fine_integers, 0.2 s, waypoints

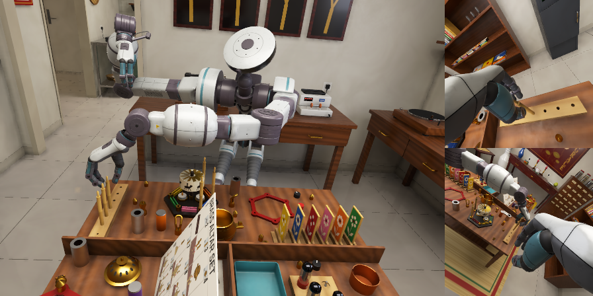R 422 -477 1154, 0 0 -100, 94 34 0, 24, tips 21 35 153, 30 80 155, 6 81 154. L 795 -375 898, 0 1 -100, -49 87 0, 25, tips 22 -35 153, 29 -80 154, 6 -81 154. Base. Camera 1547 155 1475, -88 -15 -44, -21 97 8
42236,-47673,115388,18075,25692,-9,2442,2106,3532,15318,3027,7975,15465,620,8054,15404,79483,-37528,89809,-7863,30374,74,2454,2178,-3546,15329,2947,-8030,15439,599,-8051,15439,0,0,0

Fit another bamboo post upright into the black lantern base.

42232,-47554,115307,18030,25779,-12,2517,2185,3476,15293,3024,7955,15442,620,8068,15408,79483,-37528,87009,-7861,30369,-82,2487,2177,-3496,15282,2944,-8026,15440,564,-8080,15423,4,11,4
